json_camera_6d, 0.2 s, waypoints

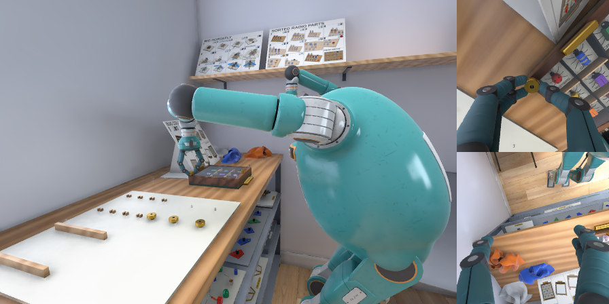R 324 -165 1173, 3 98 17, -52 16 -84, 126, tips 0 -75 146, 12 74 147, -12 74 147. L -155 78 948, 3 98 18, 94 -9 33, 16, tips 0 17 145, 12 -16 146, -12 -15 146. Base. Camera 299, -3 -98 -17
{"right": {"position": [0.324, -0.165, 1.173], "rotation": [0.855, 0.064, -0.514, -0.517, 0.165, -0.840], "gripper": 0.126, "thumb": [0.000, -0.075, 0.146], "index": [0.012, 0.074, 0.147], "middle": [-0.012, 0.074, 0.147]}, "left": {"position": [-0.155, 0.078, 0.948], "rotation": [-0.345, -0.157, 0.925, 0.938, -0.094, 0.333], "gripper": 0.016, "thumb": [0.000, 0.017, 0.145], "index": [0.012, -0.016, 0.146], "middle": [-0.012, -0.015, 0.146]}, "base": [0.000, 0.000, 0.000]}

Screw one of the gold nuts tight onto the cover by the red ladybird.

{"right": {"position": [0.324, -0.165, 1.173], "rotation": [0.855, 0.064, -0.514, -0.517, 0.165, -0.840], "gripper": 0.126, "thumb": [0.000, -0.075, 0.146], "index": [0.012, 0.074, 0.147], "middle": [-0.012, 0.074, 0.147]}, "left": {"position": [-0.156, 0.079, 0.947], "rotation": [0.106, -0.183, 0.977, 0.994, -0.009, -0.110], "gripper": 0.001, "thumb": [0.000, 0.004, 0.140], "index": [0.012, -0.006, 0.143], "middle": [-0.012, -0.006, 0.143]}, "base": [0.000, 0.000, 0.000]}
